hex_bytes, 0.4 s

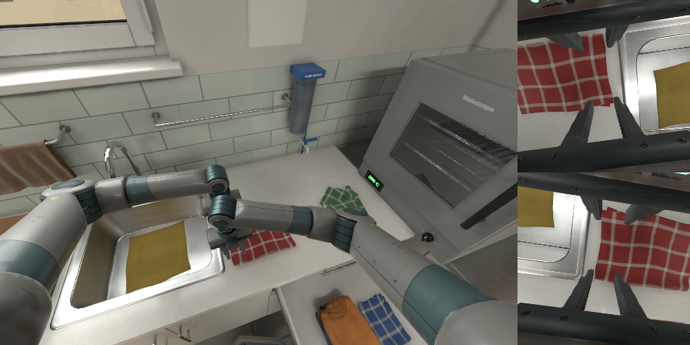R -81 702 300, 4 100 1, 95 -4 32, 43. L -120 702 414, 3 100 1, -95 4 -32, 43. Base. Head 3 45. Camera 1668, 0 71 71, 100 0 0

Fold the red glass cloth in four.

8087E49448198057E3AFA7EE827948800800800AAB800800800800800
